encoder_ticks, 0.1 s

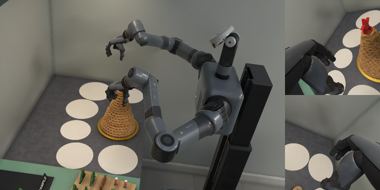R joints 50 69 -26 118 55 -102 68, 583 -284 365, 1 -1 -100, 92 -40 1, 60, tips 17 8 124, 27 85 124, 6 85 124, -13 40 67. L joints 62 63 -47 131 65 -78 50, 515 56 310, 0 0 -100, -87 49 0, 56, tips 17 -10 124, 27 -83 125, 6 -83 124, -13 -40 66. Torso joints 669. Base. Camera 385 1317 1233, 1 -82 -57, -99 -9 11
2622,2835,1747,3396,2675,883,2817,60,17,8,124,27,85,124,6,85,124,-13,40,67,2759,2763,1517,3543,2791,1157,2616,56,17,-10,124,27,-83,125,6,-83,124,-13,-40,66,669,0,0,2048

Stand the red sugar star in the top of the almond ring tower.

done
